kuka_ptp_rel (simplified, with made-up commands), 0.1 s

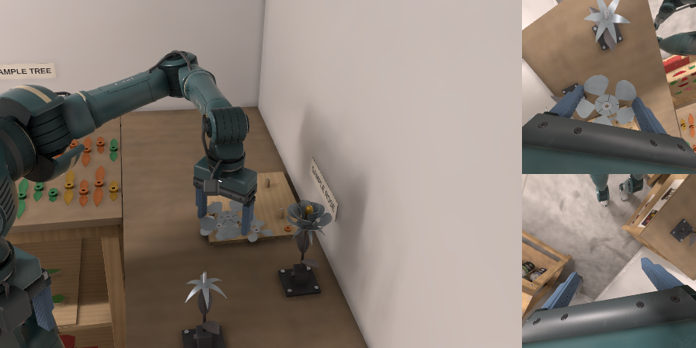R joints 127 41 -99 107 -59 97 -114, 387 -153 1241, 0 0 -100, 0 100 0, 110. L joints 112 70 -102 113 -80 96 -46, 397 328 1126, 0 0 -100, -100 -2 0, 87. Torso joints 484. Base. Camera 826 -404 1800, -37 75 -55, 88 48 6

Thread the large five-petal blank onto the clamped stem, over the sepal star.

R: PTP_REL {A1 0.06, A2 -0.04, A3 0.03, A4 -0.03, A5 0.06, A6 0.05, A7 0.03}
L: PTP_REL {A1 0.09, A2 -2.71, A3 0.15, A4 -0.15, A5 0.58, A6 -0.92, A7 2.80}
L: GRIP(78.0)
